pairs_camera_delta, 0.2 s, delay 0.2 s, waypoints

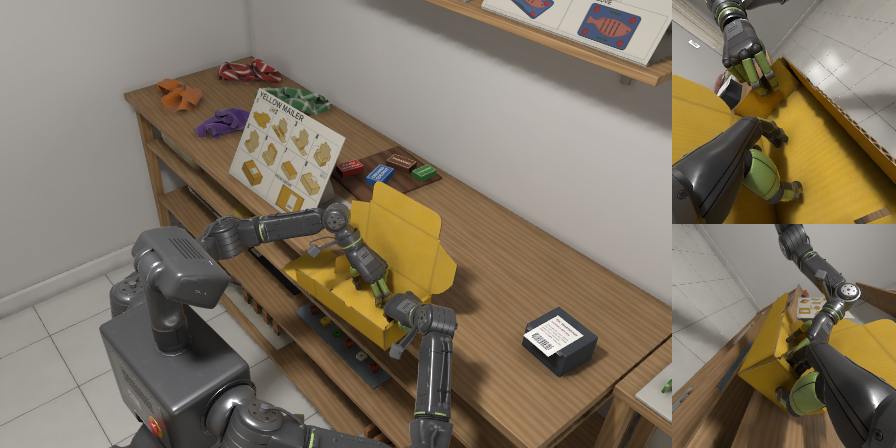R 154 243 1542, 13 49 86, -65 -61 45, 8, tips 13 37 122, 22 59 124, 0 60 124, -10 43 56, -22 41 51. L 85 180 1669, 11 73 67, -69 -43 58, 62, tips 15 -9 124, 24 -86 126, 6 -85 125, -10 -40 66, -22 -40 59. Base. Camera 2022, 0 -79 -61

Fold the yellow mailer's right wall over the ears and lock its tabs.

R: position x=+1 y=-4 z=-3 rotation rx=+0.5 ry=+0.3 rz=+0.3 grip=+6 thumb thumb_x=+0 thumb_y=-3 thumb_z=+0 index index_x=+0 index_y=+2 index_z=+0 middle middle_x=+0 middle_y=+2 middle_z=+0 ring ring_x=+0 ring_y=+0 ring_z=+0 little little_x=+1 little_y=-1 little_z=+1 | L: position x=-2 y=+8 z=+8 rotation rx=+0.9 ry=-0.7 rz=+0.9 grip=+3 thumb thumb_x=+0 thumb_y=+4 thumb_z=+0 index index_x=+1 index_y=+1 index_z=+0 middle middle_x=+0 middle_y=-1 middle_z=+0 ring ring_x=+0 ring_y=-1 ring_z=-1 little little_x=+0 little_y=+0 little_z=-1 | base forward=+0 left=+0 turn_left=+0.0
